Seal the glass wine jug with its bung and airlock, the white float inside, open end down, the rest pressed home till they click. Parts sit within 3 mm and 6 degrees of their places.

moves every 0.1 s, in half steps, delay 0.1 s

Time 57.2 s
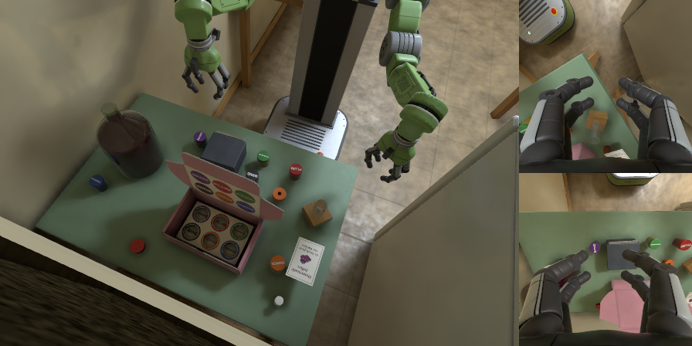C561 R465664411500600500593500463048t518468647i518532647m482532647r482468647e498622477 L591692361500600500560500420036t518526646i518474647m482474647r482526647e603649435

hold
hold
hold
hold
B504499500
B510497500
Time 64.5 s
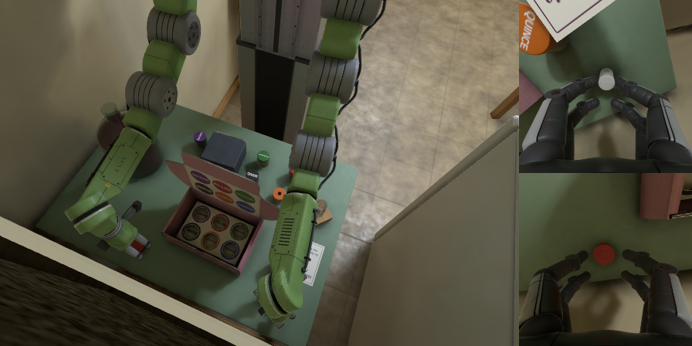C561 R411715311500600501586500448048t518468647i518532647m482532647r482468647e436640384 L511719271500600500560500420021t518519646i518483646m482484645r482516645e531645345

L502468503m500501500r500499500
L505442507i500504499
L507420510t500497499m500501500r500499500
L518410522m500501500r500499500
L532408534
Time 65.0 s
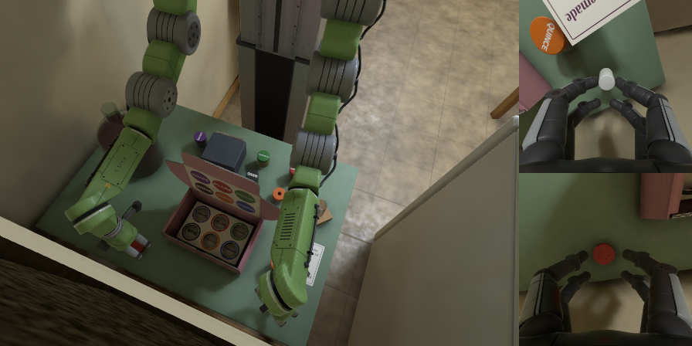C561 R411715311500600501586500448048t518468647i518532647m482532647r482468647e436640384 L511709272500600499560500420020t518519646i518483646m482486645r482514645e532646347

L541418547
L545434554
L541454547
L529472534
L517486520
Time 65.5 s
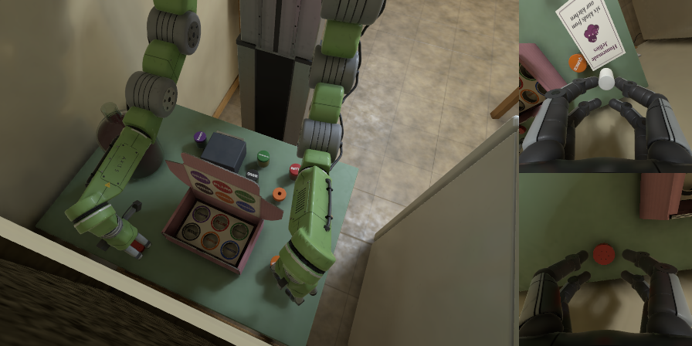C561 R411715311500600501586500448048t518468647i518532647m482532647r482468647e436640384 L521691282499600498560499420020t518519646i518483646m482486645r482514645e537649356

L508494511
L505496507
hold
hold
L501498504
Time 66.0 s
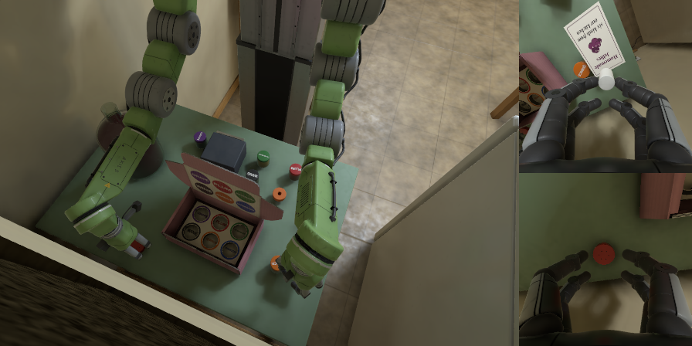C561 R411715311500600501586500448048t518468647i518532647m482532647r482468647e436640383 L523689285500600500560500420020t518519646i518483646m482486645r482514645e538648358

hold
hold
hold
R498512504
R495526506
R496536508
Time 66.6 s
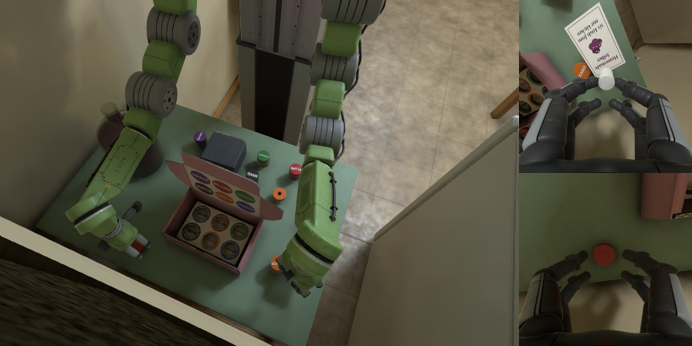C561 R411717312500600501586500448048t518468647i518532647m482532647r482468647e435640383 L523689285500600500560500420020t518519646i518483646m482486645r482514645e538648358

R498536504
R501534504
R500524503
R501514504
hold
